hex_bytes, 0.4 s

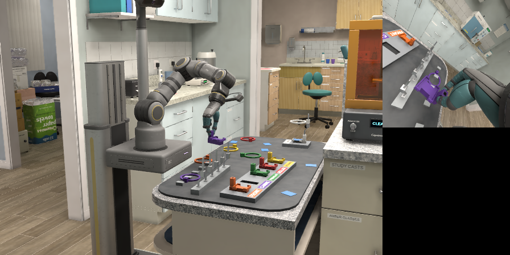R 70 327 1558, 0 100 0, -66 0 -75, 4, tips 13 26 104, 13 49 105, 6 37 55. Base. Camera 481, 0 19 98, 100 1 0

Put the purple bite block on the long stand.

BD998975B7FC7F6703FFF8008008008008008008018077EE800800800
